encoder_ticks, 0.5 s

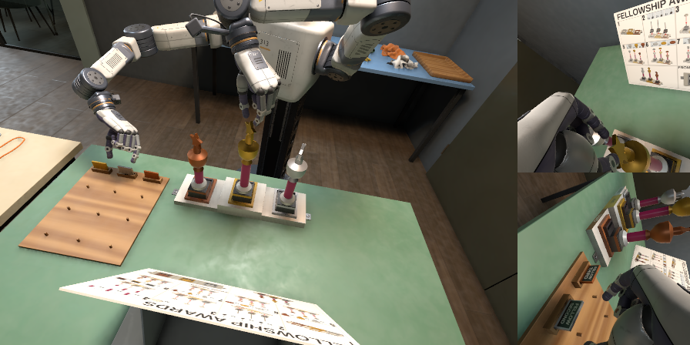R joints 76 51 -81 74 125 -57 -114, 655 -239 869, 54 19 -82, -33 94 0, 38, tips 15 10 124, 15 83 126, 6 44 74, -10 40 66, -21 39 59. L joints 132 16 -117 87 101 -105 126, 553 134 1107, 0 0 -100, -34 -94 0, 11, tips 15 -28 124, 15 -65 125, 6 -43 74, -10 -40 66, -21 -39 59. Torso joints 620. Base. Camera 1009 351 1417, -67 -26 -69, -46 88 12
2912,2623,1122,2885,3475,1396,754,38,15,10,124,15,83,126,6,44,74,-10,40,66,-21,39,59,3548,2235,718,3043,3202,854,3485,11,15,-28,124,15,-65,125,6,-43,74,-10,-40,66,-21,-39,59,620,0,0,2048

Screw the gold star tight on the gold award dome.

2912,2624,1122,2886,3475,1396,754,38,15,10,124,15,83,126,6,44,74,-10,40,65,-22,39,59,3555,2166,658,2925,3323,787,3621,11,15,-29,124,15,-65,125,6,-43,74,-10,-40,65,-21,-40,59,620,0,0,2048
